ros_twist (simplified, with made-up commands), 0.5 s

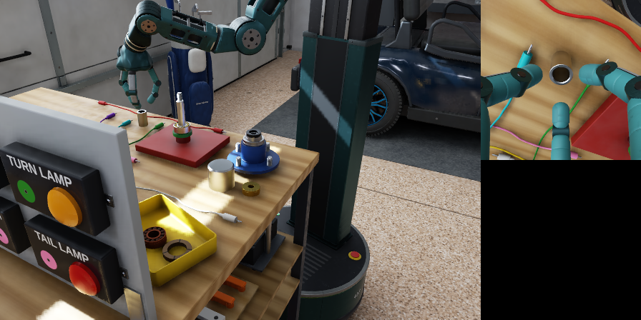R 481 -279 918, 0 0 -100, -23 97 0, 41, tips 0 -29 153, 25 14 153, -25 14 152. Base. Camera 1040 665 1308, -63 -61 -49, -70 72 0

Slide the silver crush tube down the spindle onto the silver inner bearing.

twist: {linear: {x: 0.001, y: 0.001, z: -0.028}, angular: {x: 0.00, y: 0.00, z: 0.00}}
gripper: {position: 0.041}
thumb: {thumb_x: 0.000, thumb_y: 0.000, thumb_z: 0.000}
index: {index_x: 0.000, index_y: 0.000, index_z: 0.000}
middle: {middle_x: 0.000, middle_y: 0.000, middle_z: 0.000}
cmd_vel: {linear: {x: 0.000, y: 0.000}, angular: {z: 0.000}}
